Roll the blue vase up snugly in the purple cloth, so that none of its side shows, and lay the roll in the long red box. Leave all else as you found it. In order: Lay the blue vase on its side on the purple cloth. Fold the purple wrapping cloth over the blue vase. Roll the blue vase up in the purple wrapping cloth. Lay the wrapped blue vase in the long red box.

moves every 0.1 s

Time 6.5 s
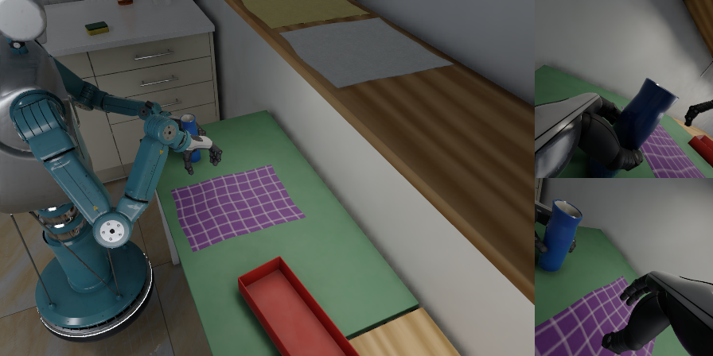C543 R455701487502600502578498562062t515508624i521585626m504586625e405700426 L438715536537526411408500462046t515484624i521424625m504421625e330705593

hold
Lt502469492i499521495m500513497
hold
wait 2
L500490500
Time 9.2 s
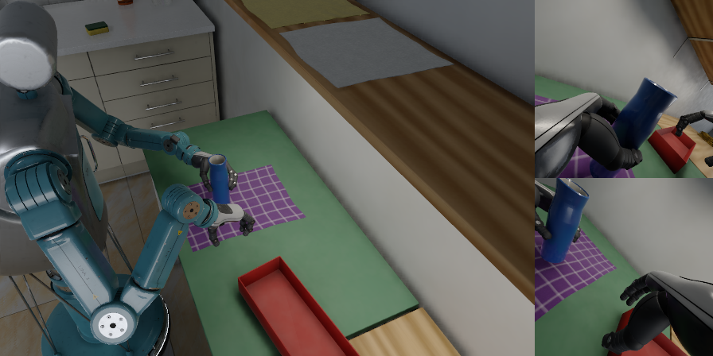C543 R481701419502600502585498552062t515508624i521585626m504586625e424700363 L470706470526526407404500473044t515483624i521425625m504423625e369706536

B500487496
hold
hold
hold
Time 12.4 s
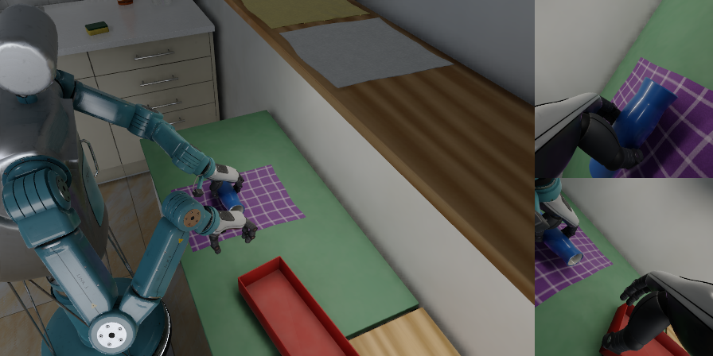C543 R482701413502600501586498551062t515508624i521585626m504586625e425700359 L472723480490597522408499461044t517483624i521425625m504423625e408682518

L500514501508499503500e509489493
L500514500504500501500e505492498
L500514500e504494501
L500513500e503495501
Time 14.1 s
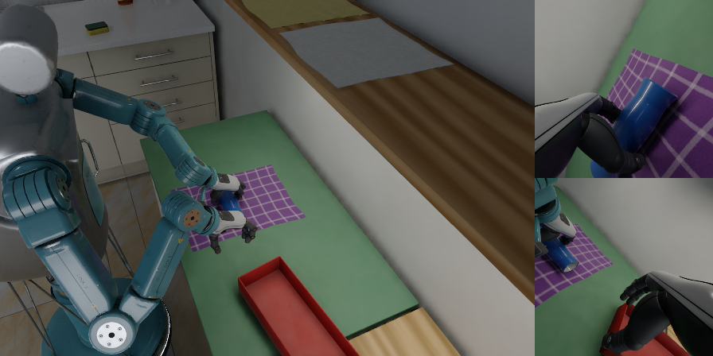C543 R482701414502600502586498551062t515508624i521585626m504586625e425700359 L472729480488596527408500461061t516491624i521417625m504415625e412677516

R499501502 L499476500e509480507
R491506511 L497470502499501500500e507479511
R483513522 L491471504498502499500e504480518
R476518531 L476481509494505498500e494490535
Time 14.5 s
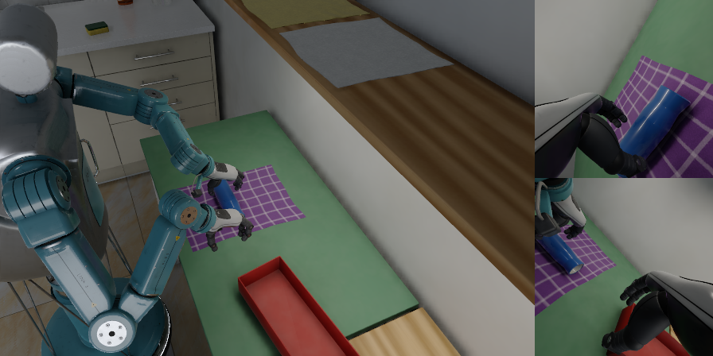C543 R478703418502600502586498551062t515508624i521585626m504586625e423702361 L471718481490596526407500462064t515493624i521415625m504414625e414669522

R473521535 L461493514490508497500e481503550
R471522537 L453501518488510497500
R471522537 L450504518488511496500
R472523534 L450507516489511496500
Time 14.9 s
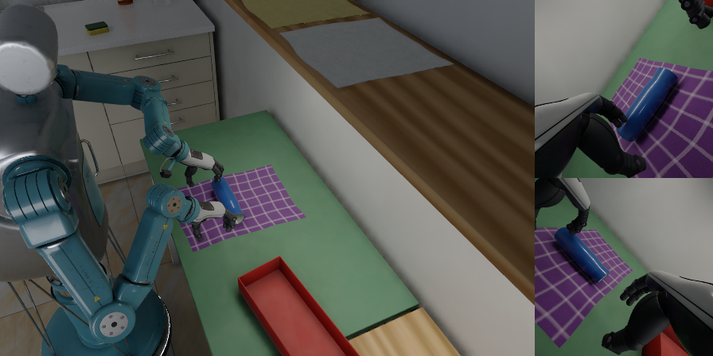C543 R468712432502600501586498551062t515508624i521585626m504586625e417708369 L455716486497599513404501473064t515493624i521415625m504414625e403672544

R474525530 L454512514490510497500
R477529520 L464521507493507499500
R481531511 L476528501496503500500
R488527504 L487526497
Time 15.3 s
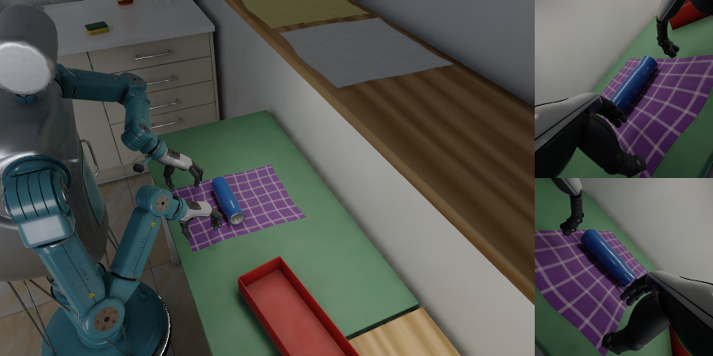C543 R457723442502600501586498551063t515508624i521585626m504586625e407712372 L438723490502600501401503485064t515493624i521415625m504414625e387677556

R493520502 L493520498
R497515501 L497515499500500500500
R499511500 L499512500
R500506499 L501507500
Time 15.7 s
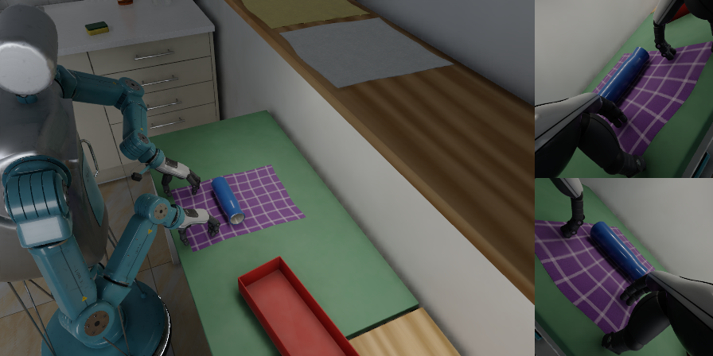C543 R455732443502600502586497551063t515508624i521585626m504586625e403712370 L435732489502600500401502486064t515493624i521415625m504414625e385681555

hold
hold
Rt500499500 Lt500498501
hold
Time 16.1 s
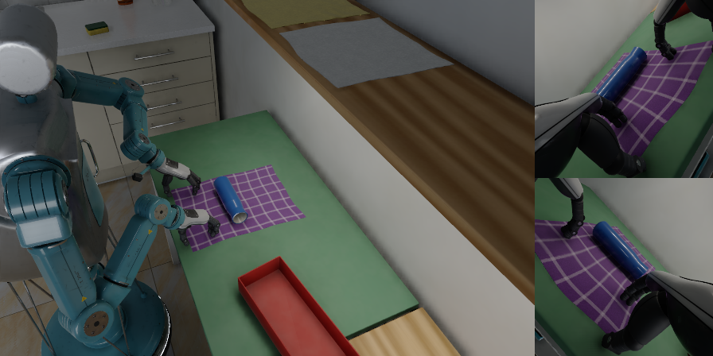C543 R455732443502600502586498551062t515508624i521585626m504586625e403712370 L435732489502600500401502486064t515493624i521415625m504414625e385681555

hold
hold
hold
Lt501498500
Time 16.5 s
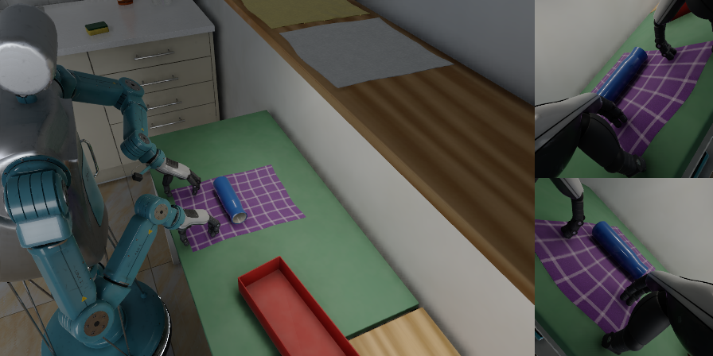C543 R455732443502600501586498551063t515508624i521585626m504586625e403712370 L435732489502600500401502486064t515493625i521415625m504414625e385681555

Lt501497500
hold
Rt500505500i500496500m500495500 Lt500495500i500506500m500505500
R502503501 L502503501
R503503502i500496500m500495500 L504503501m500505500
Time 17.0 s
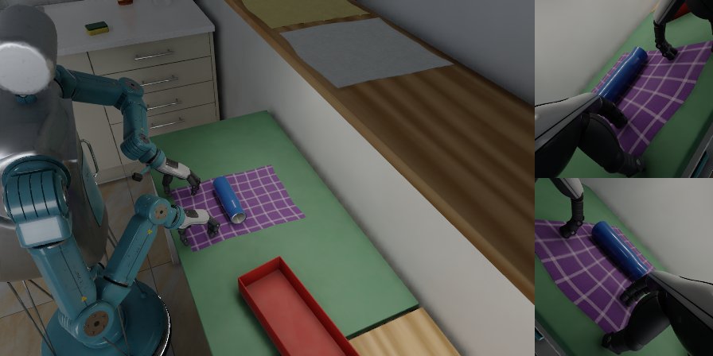C543 R455732443501600501586498551059t515508624i521583626m504582625e403712370 L435732489502600500401502486060t515493624i521419625m504417625e385681555

R505503502i500495500m500495500 L505503501i500505500m500505500
R505502502500500499500i500495500m500495500 L506503501i500505500m500505500
R505502502t500506500i500495500m500495500 L506503502t501498500i500505500m500505500
R505502502i500494500m500495500 L505503502t501498500i500504500m500505500
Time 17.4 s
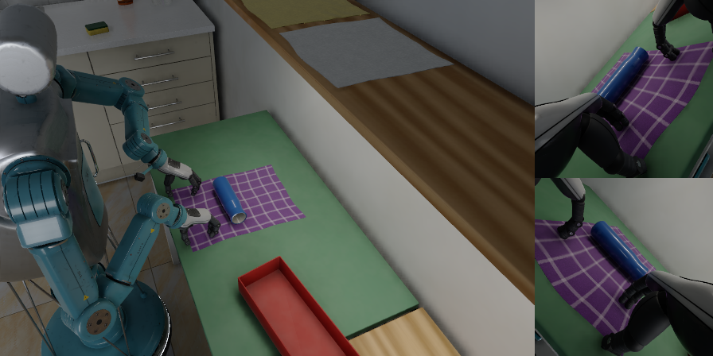C543 R456732444501600501586498552056t515506624i521577626m504577625e404712371 L437732489502600500401502486057t515496624i521425625m504423625e385681555

R505502502i500494500m500495500 L505503501t501498500i500504500m500505500
R505502502t500502500i500494500m500495500 L505503501i500504500m500505500
R505502502i500494500m500495500 L505503501i500504500m500504500
R505502502i500494500m500495500 L505503501t500496500i500503500m500504500
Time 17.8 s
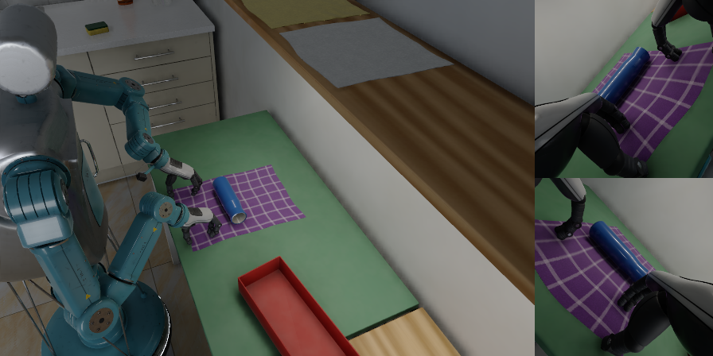C543 R457732445502600501586498552051t515505624i521571626m504571625e405712372 L438732489502600500401502486054t515498624i521430625m504428625e386680555

R505502502i500494500m500495500 L506503502i500503500m500504500
R505502502i500494500m500495500 L506503502i500503500m500504500
R505502502i500494500m500495500 L506502502i500503501m500504501
R505502502i500494500m500495500 L506502501m500504501
